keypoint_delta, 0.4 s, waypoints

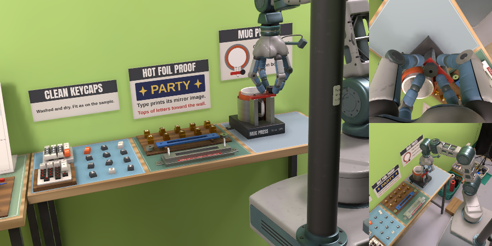R 245 347 1367, 0 100 0, -95 0 -32, 40, tips 0 -29 158, 30 0 158, 0 30 157, -29 0 158. Camera 1351, -2 31 95, 100 7 0

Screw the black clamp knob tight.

R499500500473500532530500465t500500500i500500500m500499500r500500500
